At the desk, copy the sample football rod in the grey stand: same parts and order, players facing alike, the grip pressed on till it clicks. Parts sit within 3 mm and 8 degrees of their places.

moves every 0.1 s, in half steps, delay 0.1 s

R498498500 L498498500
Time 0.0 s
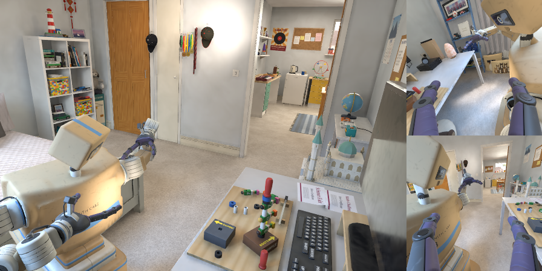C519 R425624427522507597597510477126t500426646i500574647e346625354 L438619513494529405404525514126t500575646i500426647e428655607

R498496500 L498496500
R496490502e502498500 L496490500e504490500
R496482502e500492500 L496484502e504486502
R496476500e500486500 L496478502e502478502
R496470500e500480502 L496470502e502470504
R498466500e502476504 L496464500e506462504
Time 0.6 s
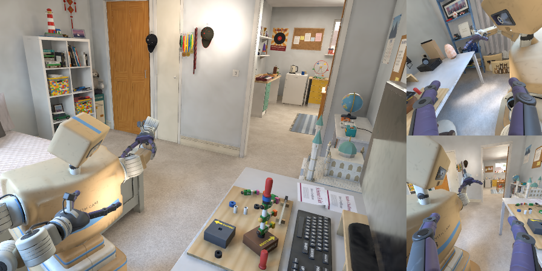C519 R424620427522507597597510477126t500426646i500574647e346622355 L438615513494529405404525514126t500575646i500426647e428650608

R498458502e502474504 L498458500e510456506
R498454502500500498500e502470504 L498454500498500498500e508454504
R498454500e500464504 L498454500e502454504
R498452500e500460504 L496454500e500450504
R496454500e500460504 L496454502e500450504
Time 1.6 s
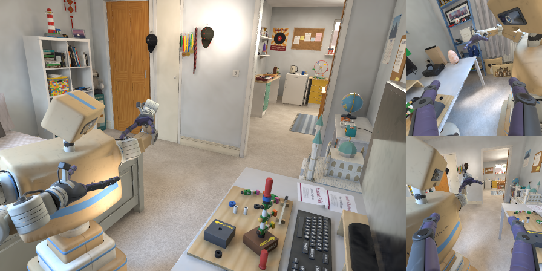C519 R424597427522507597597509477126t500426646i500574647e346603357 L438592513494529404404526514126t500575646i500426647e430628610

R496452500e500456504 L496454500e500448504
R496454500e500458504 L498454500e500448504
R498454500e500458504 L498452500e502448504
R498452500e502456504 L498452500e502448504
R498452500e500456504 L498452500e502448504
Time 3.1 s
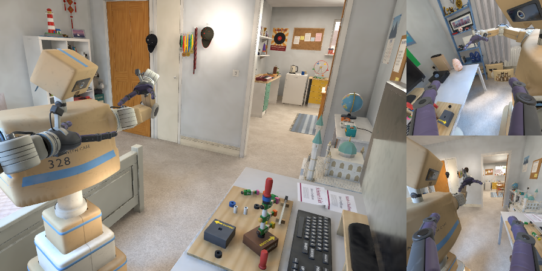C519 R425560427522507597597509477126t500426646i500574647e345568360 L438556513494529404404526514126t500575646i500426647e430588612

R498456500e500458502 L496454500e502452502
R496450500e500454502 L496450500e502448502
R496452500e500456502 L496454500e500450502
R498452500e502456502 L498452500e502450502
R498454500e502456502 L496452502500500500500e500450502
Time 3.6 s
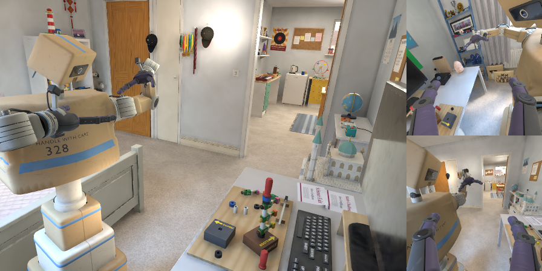C519 R425548427522507597597509477126t500426646i500574647e345556360 L438544513494529404404526514126t500575646i500426647e430576613

R498454500e500456502 L494452502e498452502
R496454500e500456502 L494452502e500454502
R496456500e500458502 L494454502e500456500
R498458500e500460502 L496456502e500458500
R498460500e502462500 L496458502500500498500e498462502
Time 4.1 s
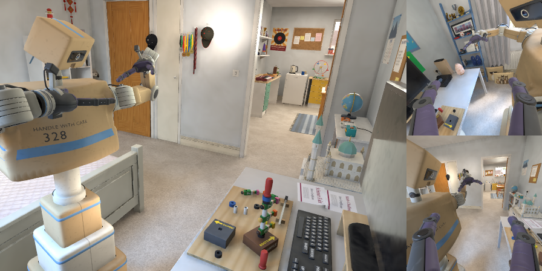C519 R425536427522507597597509477126t500426646i500574647e345544361 L438531513494529404404526514126t500575646i500426647e430563613

R496462500500500502500e500460500 L496462502e494462502
R496470500e500466500 L494470500e492470502
R496478500e500478500 L494476500e498480502
R498484500e502488500 L496482500e502486502
R498490500 L498488500
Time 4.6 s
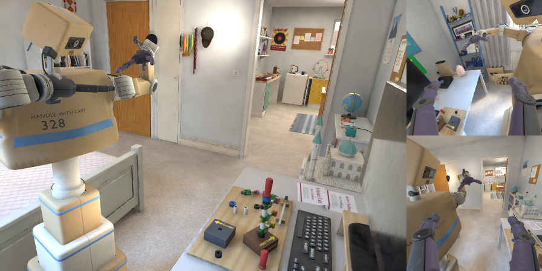C519 R425528427522507597597510477126t500426646i500574647e345534361 L437522514494529404405527514126t500575646i500426647e429554613

L498494500
hold
hold
B500501500
B502506499
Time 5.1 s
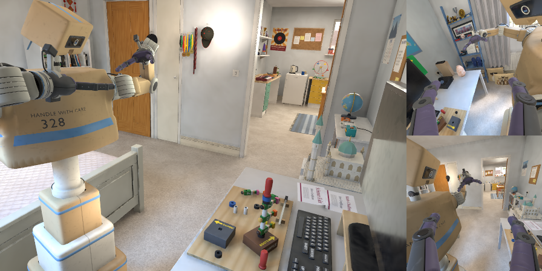C519 R425527427522507597597510477126t500426646i500574647e345534361 L437522513494529404405526514126t500575646i500426647e429554613

B506513497
L502498504498500500500 B510522495
B513530494
B516537492
B519545490
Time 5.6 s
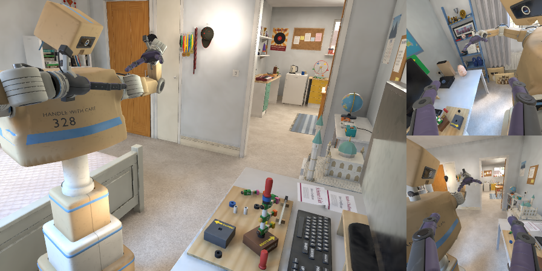C519 R434527431524507597596510476126t500426646i500574647e352534366 L448522518493528404405527515126t500575646i500426647e439554617

B522550490
B524555488
B525558487
B527562487
B528564487
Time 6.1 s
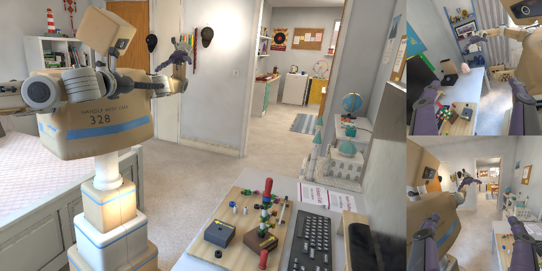C519 R460527444528507596595510471126t500426646i500574647e374534381 L477522529488528405406527520126t500575646i500426647e471554628

B528563487
B528564486
B526561487
B525558488
B524554489
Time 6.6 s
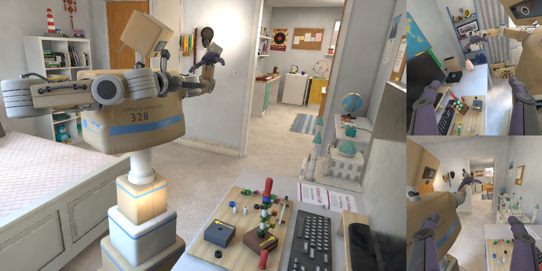C519 R491527457533507594594510467126t500426646i500574647e401534398 L513522542484528405407527524126t500575646i500426647e511554640

B521548490
R493498497 B519542491
B515535492
B512528494
B509520496
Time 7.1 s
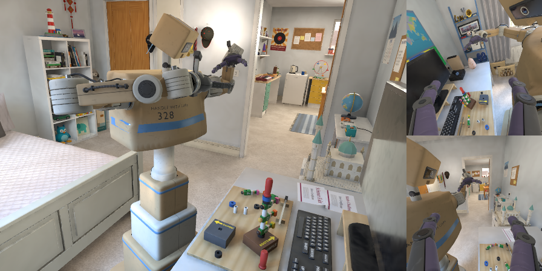C519 R511527464536507593593510464126t500426646i500574647e421534410 L536522548480528406408527527126t500575646i500426647e540554648

B505511498
hold
hold
hold
hold
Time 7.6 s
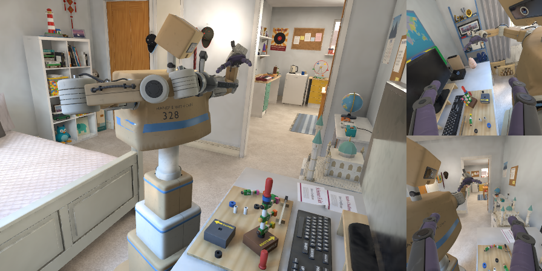C519 R514527465536507593592510463126t500426646i500574647e426534412 L540522549480528406408527528126t500575646i500426647e547554649

hold
hold
hold
hold
E494507
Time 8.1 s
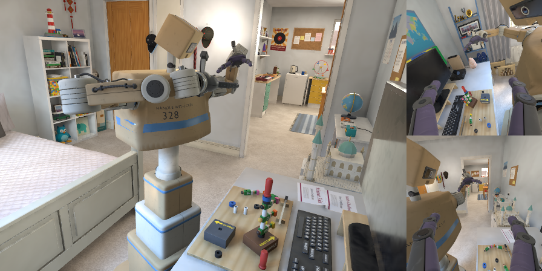C519 R515527465536507593592510463126t500426646i500574647e426534412 L540522549480528406408527528126t500575646i500426647e547554649

E476530
E450562
E427590
E417602
E425592
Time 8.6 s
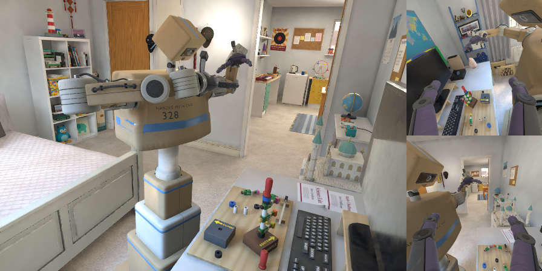C519 R515527465536507593592510463126t500426646i500574647e426534412 L540522549480528406408527528126t500575646i500426647e547554649

E449563
hold
hold
hold
hold
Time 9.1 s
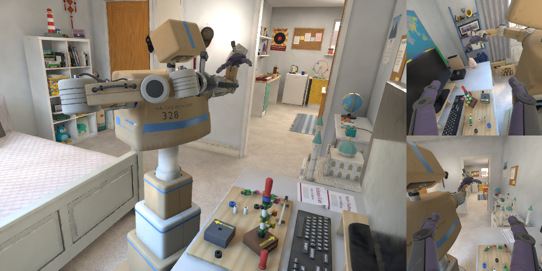C519 R515527465536507593592510463126t500426646i500574647e426534412 L540522549480528406408527528126t500575646i500426647e547554649

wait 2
L497494500t500497500i500504500
L497490500t500488500i500512500
Lt500488500i500512500
L497496502t500490500i500511500
Lt500493500i500511500
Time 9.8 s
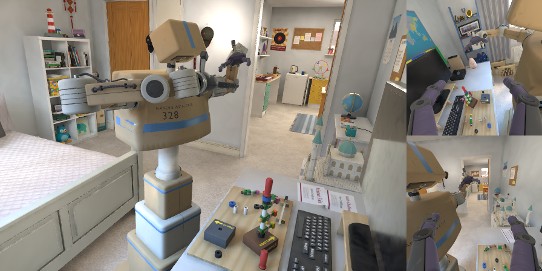C519 R515527465536507593592510463126t500426646i500574647e426534412 L540521549480528406408527528106t500562646i500439647e547553649

Lt500494500i500511500
Lt500495500i500511500
Lt500494500i500511500
L496498501t500493500i500511500
L494496502t500492500i500511500
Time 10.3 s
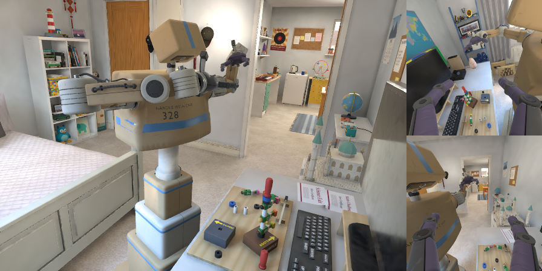C519 R515527465536507593592510463126t500426646i500574647e426534412 L540521549480528406408527528083t500554646i500453647e547553649

Lt500492500i500512500
Lt500492500i500512500
Lt500492500i500512500
Lt500492500i500512500
Lt500489500i500506500
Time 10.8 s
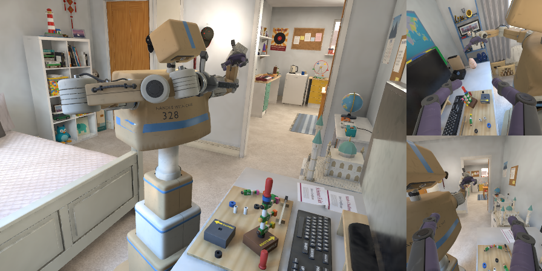C519 R515527465536507593592510463126t500426646i500574647e426534412 L540520550480528406408527528054t500541646i500470647e547553649

L500494497499500506500t500488500i500506500
L510486493500500520500t500487500
L523476488501500536500t500498499i500505499e537488486
L539470479503498552500t500491497i500516495e556484479
L558470464507496569500t500497499i500502499e564480466
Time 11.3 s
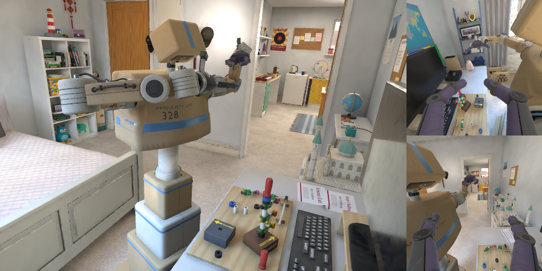C519 R515527465536507593592510463126t500426646i500574647e426534412 L544517547475524406404508528032t500527646i500479646e551552648

L575476446515494583500t500490498i500509497e575472456
L588492427523492594500t500500501i500492502e582472446
L600516406534486606500e586474431
L606550384549480613500
L604590366562474613500t500501501e583474403
